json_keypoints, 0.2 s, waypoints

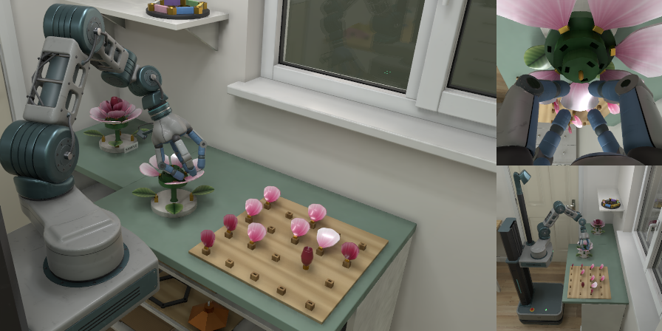R 497 135 136, 12 -48 -87, 82 -44 36, 43, tips 0 -31 158, 31 0 158, 0 31 158, -31 0 157. Base. Camera -369 -664 771, 73 51 -47, 59 -81 4
{"arm": {"points": [482.4, 192.2, 240.8, 471.1, 148.9, 125.1, 522.9, 121.1, 147.5], "thumb": [0.0, -30.9, 157.9], "index": [30.7, 0.0, 157.5], "middle": [0.0, 31.0, 157.7], "ring": [-30.9, 0.0, 157.3]}, "base": [0.0, 0.0, 0.000]}

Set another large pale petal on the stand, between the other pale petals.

{"arm": {"points": [480.7, 203.5, 264.2, 468.7, 158.5, 149.3, 520.6, 130.9, 171.9], "thumb": [0.0, -31.2, 157.4], "index": [31.4, 0.0, 157.5], "middle": [0.0, 31.2, 157.7], "ring": [-31.0, 0.0, 157.4]}, "base": [0.1, 0.0, -0.001]}
